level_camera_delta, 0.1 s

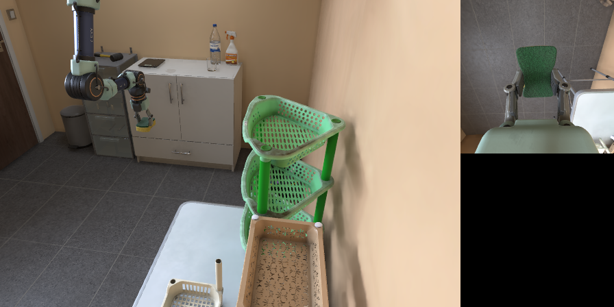R -407 692 1431, 4 98 19, 99 0 -17, 47. Base. Camera 804, 0 52 86, 100 0 0

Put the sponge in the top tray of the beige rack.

R500500501500500500498 B441493500
